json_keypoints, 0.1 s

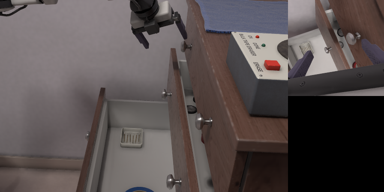R 886 -145 740, 60 -7 -79, 40 -83 38, 110. Camera 64 -730 1125, 68 54 -50, 64 -77 5
{"arm": {"points": [813.7, -136.6, 835.4, 859.9, -91.6, 715.2, 912.3, -199.2, 765.0]}}

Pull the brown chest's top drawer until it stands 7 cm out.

{"arm": {"points": [818.6, -136.8, 828.3, 865.2, -91.5, 708.2, 917.3, -199.8, 758.0]}}
